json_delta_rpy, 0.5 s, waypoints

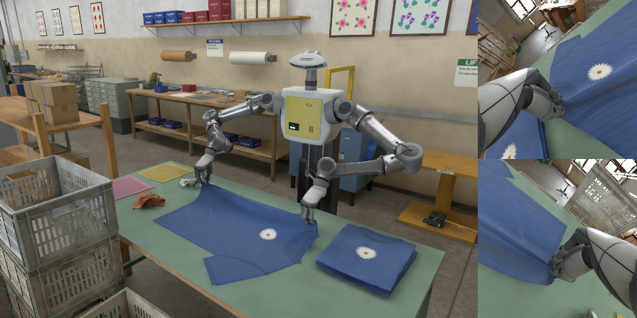R 565 -307 897, 0 0 -100, 100 0 0, 0, tips 16 38 135, 25 52 135, 6 53 136, -11 51 132. L 567 300 895, 0 0 -100, -100 1 0, 1, tips 17 -39 135, 25 -55 136, 8 -57 136, -11 -52 132. Base. Camera 1683 888 1600, -72 -61 -33, -65 76 -1

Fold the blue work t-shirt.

{"right": {"position": {"x": 11.2, "y": -1.0, "z": 14.1}, "thumb": {"thumb_x": 3.8, "thumb_y": 33.8, "thumb_z": -14.9}, "index": {"index_x": -5.1, "index_y": -17.8, "index_z": -8.7}, "middle": {"middle_x": -0.4, "middle_y": -10.8, "middle_z": -6.7}, "ring": {"ring_x": 0.0, "ring_y": -0.1, "ring_z": 0.0}}, "left": {"position": {"x": 11.6, "y": 0.9, "z": 14.5}, "rotation": {"roll": 0.1, "pitch": -0.1, "yaw": 0.0}, "grip": 0.00, "thumb": {"thumb_x": 4.8, "thumb_y": -35.2, "thumb_z": -15.7}, "index": {"index_x": -4.2, "index_y": 18.5, "index_z": -8.8}, "middle": {"middle_x": -1.7, "middle_y": 11.4, "middle_z": -6.0}, "ring": {"ring_x": 0.0, "ring_y": 0.7, "ring_z": -0.3}}, "base": {"forward": 0.1, "left": 0.1, "turn_left": 0.0}}
